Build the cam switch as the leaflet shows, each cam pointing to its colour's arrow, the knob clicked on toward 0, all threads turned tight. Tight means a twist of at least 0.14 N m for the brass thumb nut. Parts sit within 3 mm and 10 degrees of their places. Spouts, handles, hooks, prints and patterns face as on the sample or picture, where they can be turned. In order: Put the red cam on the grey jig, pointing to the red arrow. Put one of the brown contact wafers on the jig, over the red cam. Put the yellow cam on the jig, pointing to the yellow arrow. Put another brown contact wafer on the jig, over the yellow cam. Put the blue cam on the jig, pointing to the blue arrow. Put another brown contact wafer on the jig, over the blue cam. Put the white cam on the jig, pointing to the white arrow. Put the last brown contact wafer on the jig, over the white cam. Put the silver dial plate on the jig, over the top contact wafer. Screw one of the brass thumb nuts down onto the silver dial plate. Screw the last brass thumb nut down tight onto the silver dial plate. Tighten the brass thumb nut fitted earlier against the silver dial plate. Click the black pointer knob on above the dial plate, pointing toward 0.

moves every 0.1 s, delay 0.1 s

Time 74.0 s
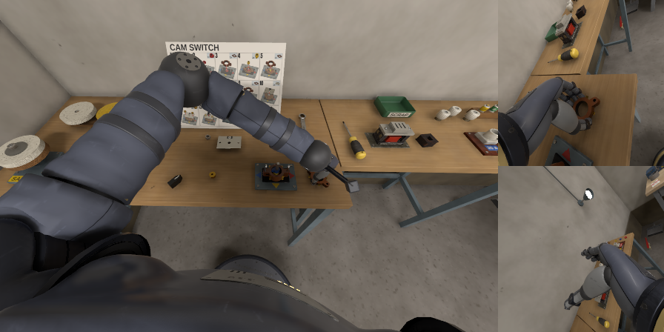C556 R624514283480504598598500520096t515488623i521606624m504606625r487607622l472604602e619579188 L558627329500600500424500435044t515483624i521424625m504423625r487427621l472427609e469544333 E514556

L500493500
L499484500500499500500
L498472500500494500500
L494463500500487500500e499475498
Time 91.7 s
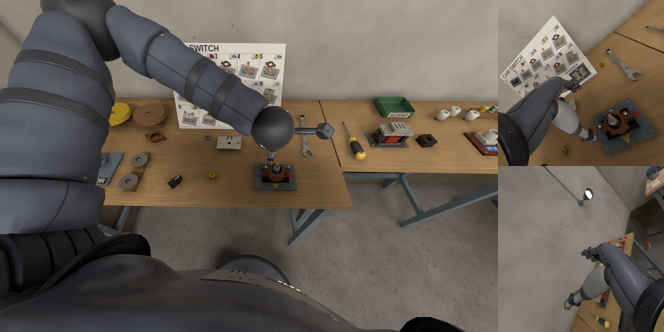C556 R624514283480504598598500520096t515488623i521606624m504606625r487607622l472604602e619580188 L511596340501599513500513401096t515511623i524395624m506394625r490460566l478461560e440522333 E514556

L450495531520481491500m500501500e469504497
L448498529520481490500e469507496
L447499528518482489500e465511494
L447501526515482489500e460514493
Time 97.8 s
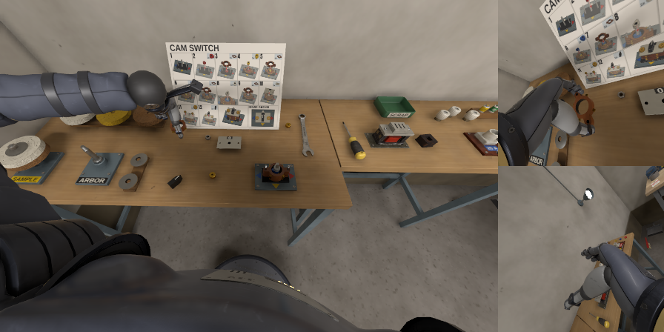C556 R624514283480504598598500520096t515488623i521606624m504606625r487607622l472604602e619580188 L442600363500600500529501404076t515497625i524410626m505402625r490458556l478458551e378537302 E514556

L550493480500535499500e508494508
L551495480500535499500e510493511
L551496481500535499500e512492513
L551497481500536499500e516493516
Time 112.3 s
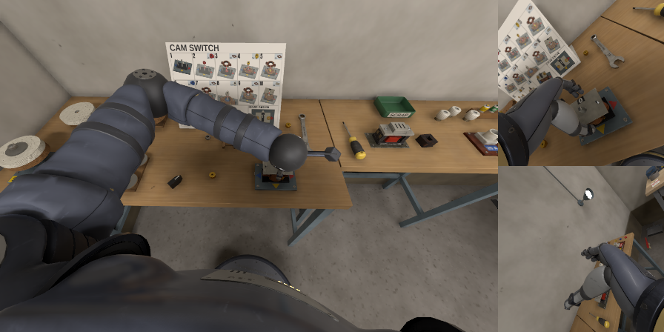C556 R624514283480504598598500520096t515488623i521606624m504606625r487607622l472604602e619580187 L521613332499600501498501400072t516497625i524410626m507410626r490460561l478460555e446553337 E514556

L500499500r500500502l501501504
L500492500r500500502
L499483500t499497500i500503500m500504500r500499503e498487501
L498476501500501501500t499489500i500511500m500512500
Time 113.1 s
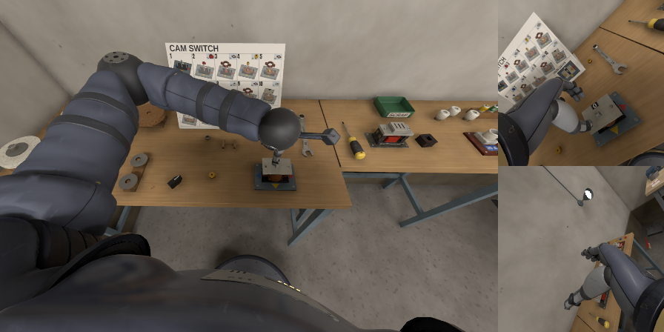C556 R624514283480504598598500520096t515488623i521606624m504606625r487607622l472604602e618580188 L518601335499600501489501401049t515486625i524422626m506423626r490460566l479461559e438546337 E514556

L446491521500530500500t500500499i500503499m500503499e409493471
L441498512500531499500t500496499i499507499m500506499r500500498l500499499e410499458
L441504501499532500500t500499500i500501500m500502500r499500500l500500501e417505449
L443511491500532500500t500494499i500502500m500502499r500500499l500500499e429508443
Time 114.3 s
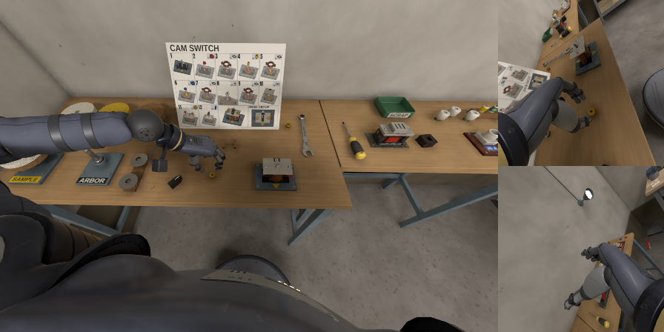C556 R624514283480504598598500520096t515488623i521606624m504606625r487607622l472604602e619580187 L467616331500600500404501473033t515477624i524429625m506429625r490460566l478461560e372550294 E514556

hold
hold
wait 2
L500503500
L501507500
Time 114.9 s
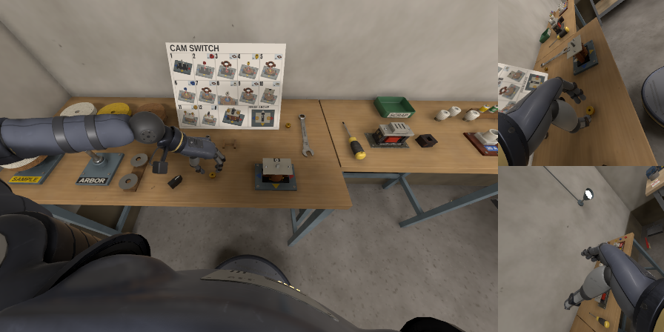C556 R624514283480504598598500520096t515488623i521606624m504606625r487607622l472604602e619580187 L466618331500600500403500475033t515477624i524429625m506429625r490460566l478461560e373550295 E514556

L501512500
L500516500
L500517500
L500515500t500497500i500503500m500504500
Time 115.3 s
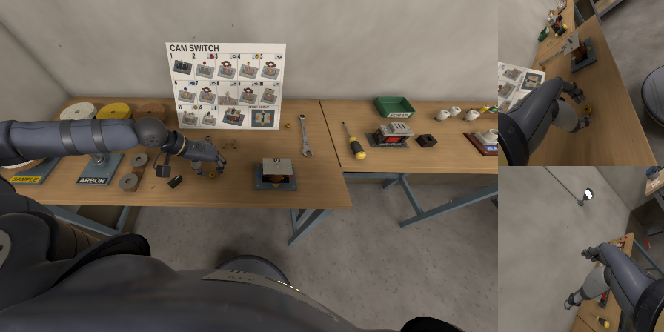C556 R624514283480504598598500520096t515488623i521606624m504606625r487607622l472604602e619580187 L467622331500600500403500475033t515477624i524429625m506429625r490460566l478461560e373551296 E514556

L500510500t500489500i500511500m500512500
L499506500m500512500
L500503500t500498500i500502500m500501500
Lt500494498i500501499m500502498r500500499l501500499
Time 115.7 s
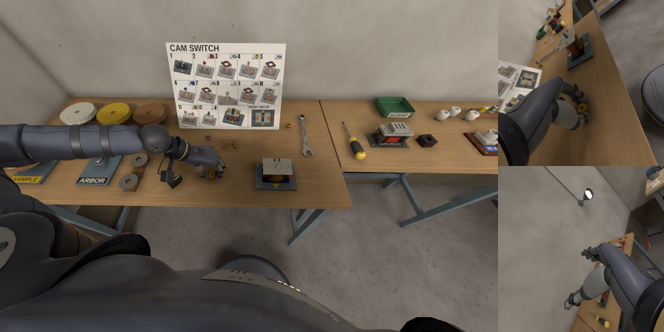C556 R624514283480504598598500520096t515488623i521606624m504606625r487607622l472604602e619580187 L467627331500600500403500475017t515470624i524438625m507438626r490460566l478461560e374553297 E514556

Lt501486495i499505498m499506496r500500497l501500497
Lt502477492i498510497m499511495
Lm499511496r500500497l501500497
Li499510497m500511496r500500497
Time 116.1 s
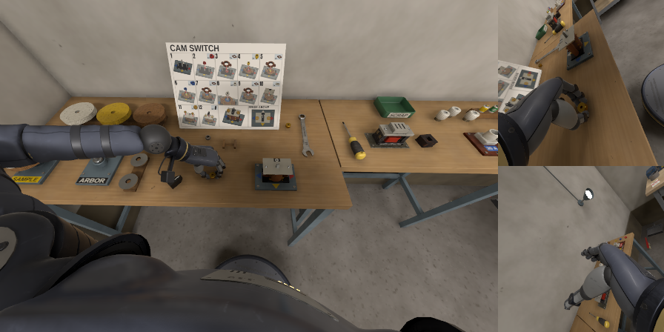C556 R624514283480504598598500520096t515488623i521606624m504606625r487607622l472604602e619580187 L467628331500600500403500475014t515467623i523438624m506438624r490460564l479461558e374553297 E514556

Lm500512496l500500498
Lr500500497l500500498
Lt502479492l500500498
Lr500499497l500499498
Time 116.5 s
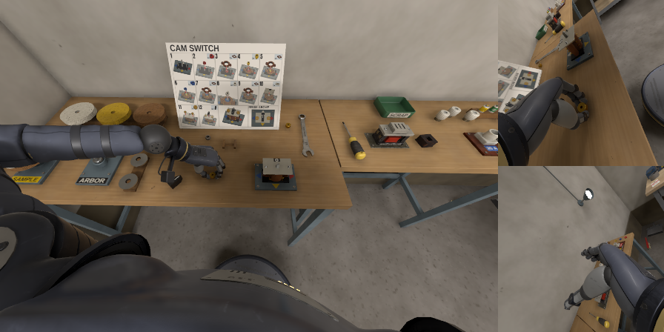C556 R624514283480504598598500520096t515488623i521606624m504606625r487607622l472604602e619580187 L467627331500600500403500475013t515467623i524439625m506438625r490460560l479461555e374553297 E514556

L499499500
L499492500
L501481500500499500500r500499498l500499498
L504470503500492501500
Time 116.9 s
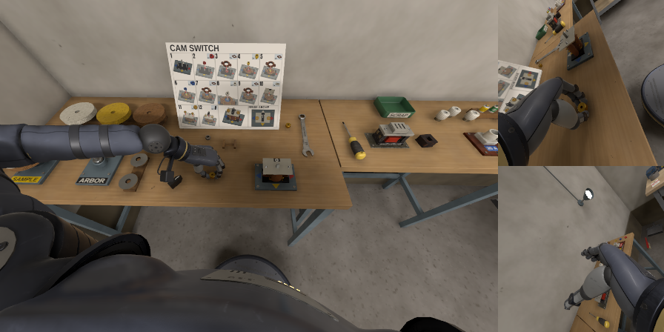C556 R624514283480504598598500520096t515488623i521606624m504606625r487607622l472604602e619580187 L467626331500600500403500475013t515467623i524439625m506438625r490459558l479460553e374552296 E514556

L509462508500483500500
L521459515500476500500r499498499e509489517
L533459520500472500500
L545464522500469500500
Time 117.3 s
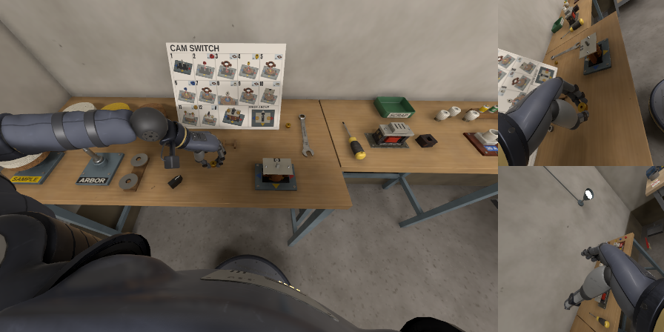C556 R624514283480504598598500520096t515488623i521606624m504606625r487607622l472604602e619580188 L471611335500600500411500454013t515467623i524439625m506438625r490458556l478459551e375549299 E514556

L554471520499467500500
L560478514500466500500
L563485506500466500500e586491556
Re500501501 L565493495500466500500e595492546
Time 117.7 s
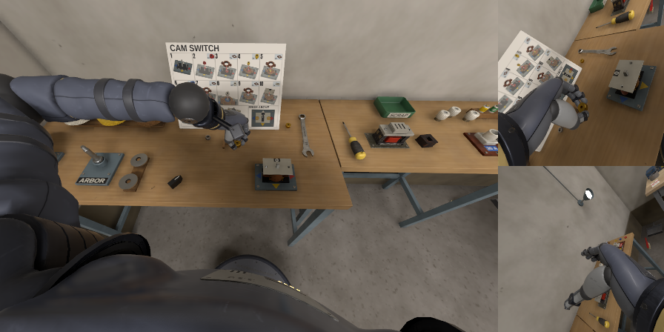C556 R624514283480504598598500520096t515488623i521606624m504606625r487607622l472604602e619580187 L493598343500600500442499418013t515467623i524439625m506438625r490457556l478459551e397545322 E514556

L564499486500467500500e600497533
L557506478500468500500e598503518
L550511474501471500500e589503506
L535518476501477500500e568499498
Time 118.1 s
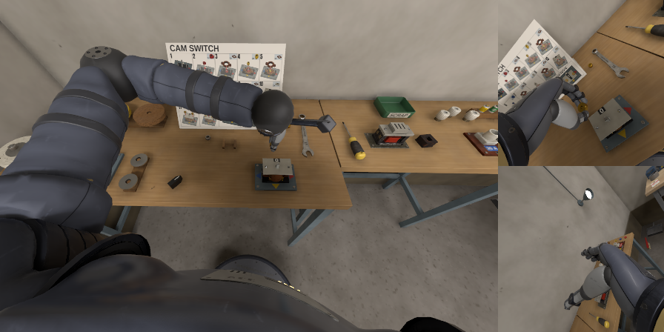C556 R624514283480504598598500520096t515488623i521606624m504606625r487607622l472604602e619580188 L520597338500600499488499401013t515467623i524439625m506438625r490457556l478459551e439543336 E514556

L520522483500483500500e545496495
L508521492500490500500e525495496
L502517498e511500498
L499510500e501504500
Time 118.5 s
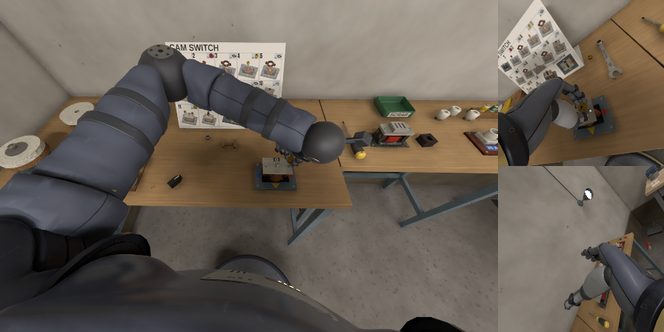C556 R624514283480504598598500520096t515488623i521606624m504606625r487607622l472604602e619580188 L530605331500600500515500401013t515467623i524439625m506438625r490457556l478459551e460542335 E514556

L499504499t501480492i498510496m499512494l500499500e500502500
hold
hold
hold
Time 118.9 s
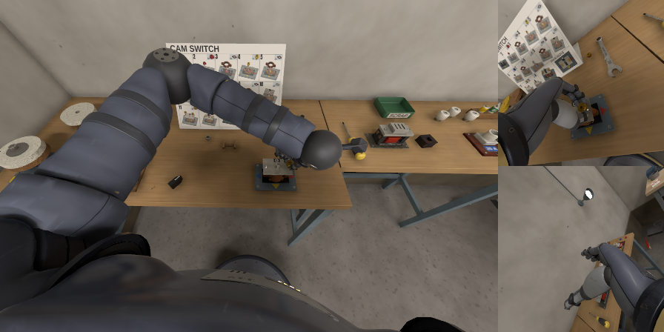C556 R624514283480504598598500520096t515488623i521606624m504606625r487607622l472604602e619580187 L530609330500600500515500401013t515467623i524439624m506438625r490457556l478458551e461544335 E514556

hold
L500501500
L500503500
L500504500
L500504501
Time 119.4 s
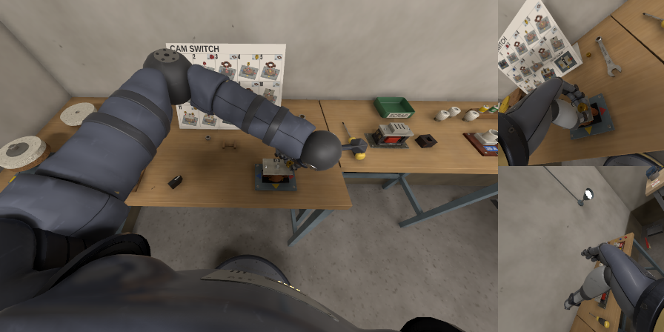C556 R624515283480504598598500520096t515488623i521606624m504606625r487607622l472604602e619580187 L530609330500600500515500401013t515467623i524439624m505439625r490457556l478458551e461544335 E514556

hold
hold
hold
L499500499500507500500
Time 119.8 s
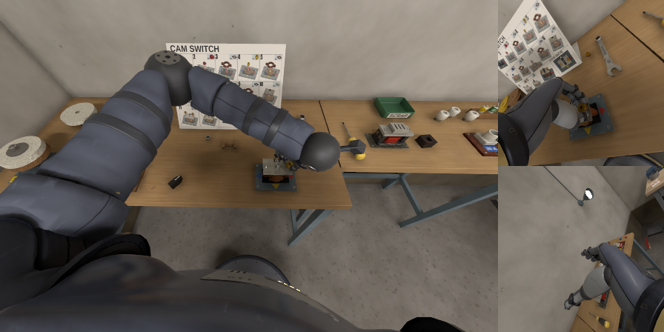C556 R624515283480504598598500520096t515488623i521606624m504606625r487607622l472604602e619580188 L530610331500600500515500401013t515467623i524439624m505439625r490457556l478458551e461545335 E514556

L499500499500518500500t502478491i498511496m500512494
L499500500500533500500e470490504
L499500500500546500500t501481493i498510497m501511495
L499500500499553500500t500480493e449490502
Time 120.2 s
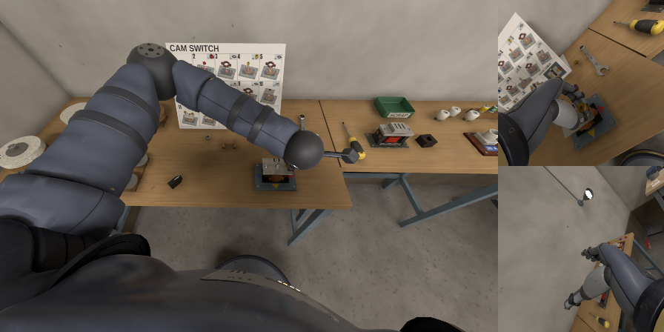C556 R624514283480504598598500520096t515488623i521606624m504606625r487607622l472604602e619580188 L530610331500600500479500402012t515467623i524439624m505439624r490457556l478458551e455542336 E514556

L499500500499554500500t501478492i498511496m500512495
L499500500500551499500t501477491e460490496
L499500499500548499500e471484495
L499500500500542500500e485479495
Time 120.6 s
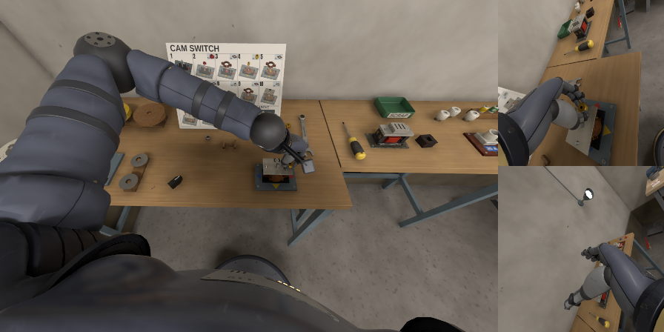C556 R624514283480504598598500520096t515488623i521606624m504606625r487607622l472604602e619580188 L530610330499600500416500445013t515467623i524439624m506438625r490457556l478458551e436538336 E514556

L499500500499534500500
L499500501499529500500
L499500501500527499500
L500500501500528499500e496524503
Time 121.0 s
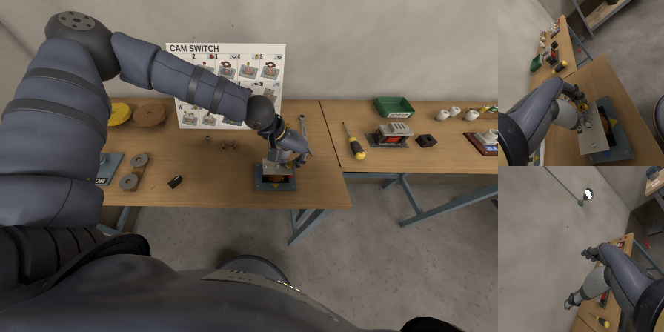C556 R624514283480504598598500520096t515488623i521606624m504606625r487607622l472604602e619580188 L529610331499600500400499493013t515467623i524439624m506438625r490457556l478458551e432531334 E514556

L500500501500530500500t500483494i498509497m500510496e493542504
L500500501500531500500e499549504
L500500501500535500500t501480492i498510496m500511495e507550502
L500500501500544500500t501477491i498512495m500512494
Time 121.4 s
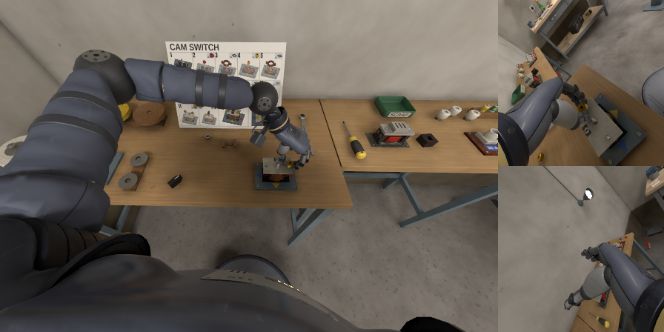C556 R624514283480504598598500520096t515488623i521606624m504606625r487607622l472604602e619580188 L530610331500600500407500536013t515467623i523439625m506439625r490457556l478458551e430545335 E514556

L500500501500552500500
L501500501500555500500
L501500501500555500500i498511496e550503499
L501500501501554500500e552492497
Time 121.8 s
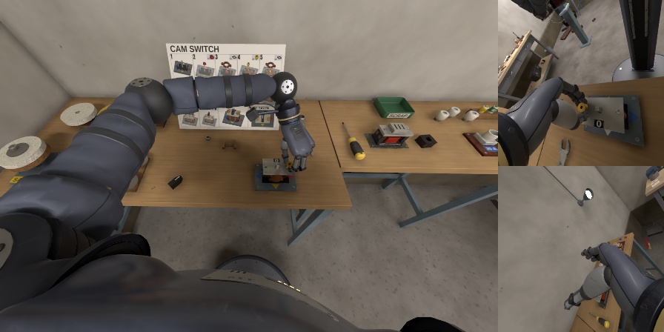C556 R624515283480504598598500520096t515488623i521606624m504606625r487607622l472604602e618580187 L530610331500600499458501591013t515467623i523440624m507438624r490457556l478458551e444558336 E514556

L501500501501554500500
L501500500501555500500e551490491
L501500500501549501500
L501500500501535501500
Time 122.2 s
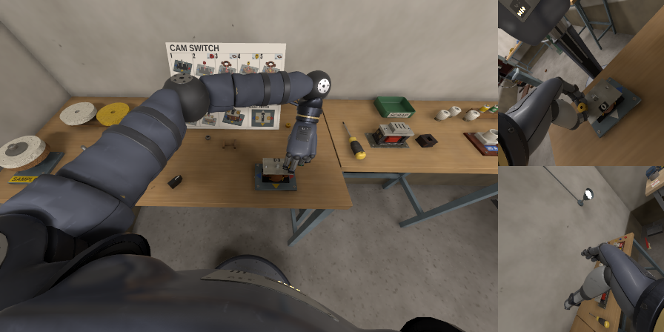C556 R624514283480504598598500520096t515488623i521606624m504606625r487607622l472604602e619580188 L530610331501600499536501593013t515467623i523439624m507439624r490457556l478458551e466554334 E514556

L501499500501521501500
L501499500501510500500
hold
hold
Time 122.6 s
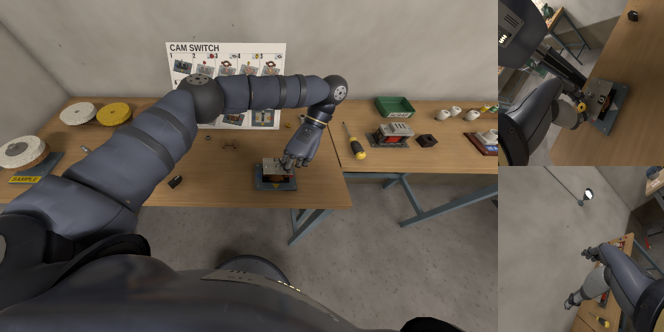C556 R624514283480504598598500520096t515488623i521606624m504606625r487607622l472604602e619580188 L530610331500600499559501580013t515467623i523439624m507438624r490457556l478458551e474553331 E514556

L500497500501495500500t501481493i498510497m499510496
L499495501501488500500t500492498i499504499m500504499
L499495501501472500500t500501500i500499500m500500499e481497507
L499496500501456500500t500502500i500498500m500499499e468500510
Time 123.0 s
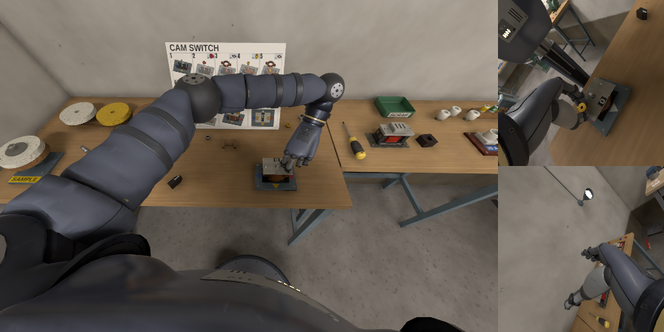C556 R624514283480504598598500520096t515488623i521606624m504606625r487607622l472604602e619580188 L530609331500600500548500588015t514467624i523438625m507437626r490457556l478458551e472553332 E514556

L498497500500449500500t501503500i500498500m500498499e456503510
L498499500500447500500t501504500i500497500m500497500
L499500500500447500500m500497500
L499500499500447500500t500503500r500501501l500501501e449497503
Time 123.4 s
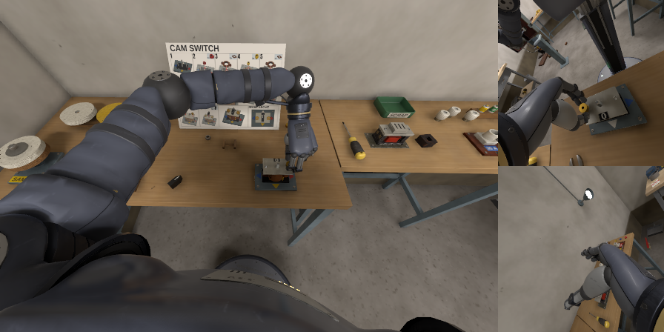C556 R624514283480504598598500520096t515488623i521606624m504606625r487607622l472604602e619580188 L530608331499600500476499597022t515471624i523435625m507434625r490457556l478458551e455554336 E514556

L499500498500447499500t500502500i500498500m500499500r500501502l501502504
L499500499500448499500t500502500m500499500r500502506l501501503
L499500499500453499500i500498500r500501504l501502505e466478497
L500500499500459499500t500501501r501503504l500500503
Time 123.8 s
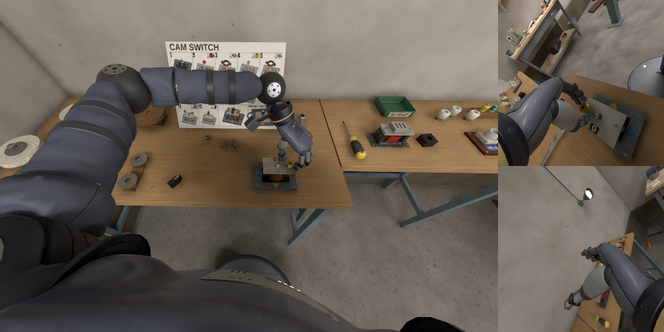C556 R624513283480504598598500520096t515488623i521606624m504606625r487607622l472604602e619579188 L529608331499600500415499552026t515474624i524433625m507432625r490459560l478459554e435551336 E514556

L500500499500463500500t500501501r500502504l500500503e489466497
L500501498500466500500r500501503e495470497
L500500498500467500500r500500502e496486498
L500500496499467500500t505500500l501500501
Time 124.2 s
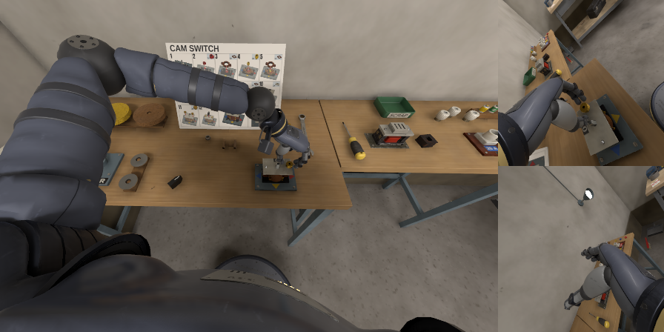C556 R624514283480504598598500520096t515488623i521606624m504606625r487607622l472604602e619580187 L529608331500600501400500501028t509475624i524432625m507432625r490461564l478460558e429538335 E514556

L500500496499465500500t509501500r500499501e505505501
L501500495500463500500t513502501r500499501l500501501
L501499499501459500500t503501500l500501501
L502500500500453500500t499500500r500500501
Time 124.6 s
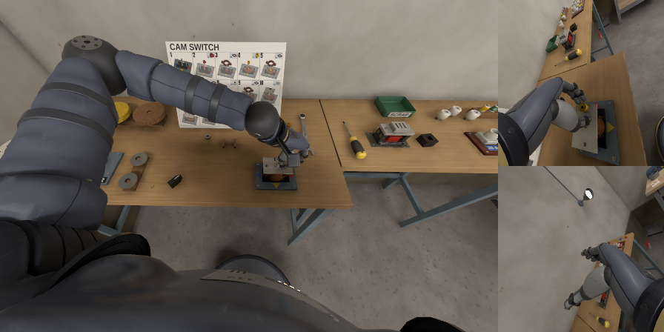C556 R624513283480504598598500520096t515488623i521606624m504606625r487607622l472604602e620579188 L530607330500600500413500451029t517475624i524432625m507432625r490460565l478460559e431539335 E514556

L502501501500449500500e542508504
L501501501500447500500
L501500501501451501500
L501504500500464501500
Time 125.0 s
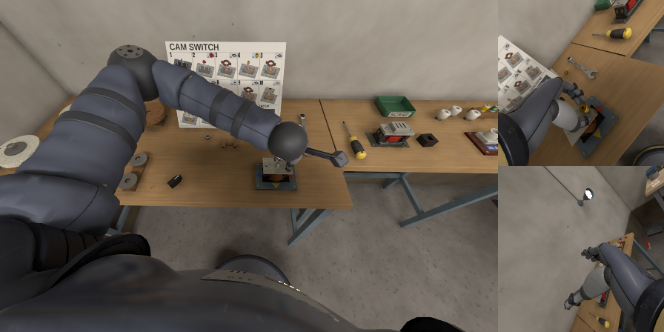C556 R624513283480504598598500520096t515488623i521606624m504606625r487607622l472604602e619579188 L530608330501600499469500405029t516475624i524432625m507432625r490460566l478461559e445543337 E514556

L500506500500477501500t499495500i500504500m500505500e524506498
L499505500500487501500t499489500i500511500m500510500
L499501500500496501500t500497500i500501500m499501500
L499501499500507501500t501490497i499503499m499503498r500499498l501500498
